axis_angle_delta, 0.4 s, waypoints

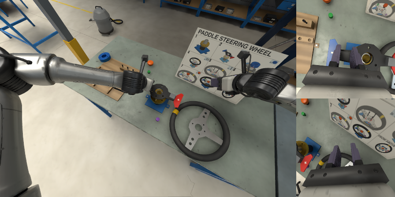R 507 -330 182, 63 14 -76, 21 -98 0, 29. L 537 3 138, 56 -31 -76, -49 -87 0, 27. Base. Head 0 63. Camera 223 0 563, 45 0 -89, 0 -100 0

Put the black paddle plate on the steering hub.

right position: 0.1 0.0 -0.1
left position: -0.2 0.0 -0.4; rotation: 0.58 0.45 0.68 0.6; gripper: 0.0
base: -0.1 0.0 0.0
head: -0.4 -0.1
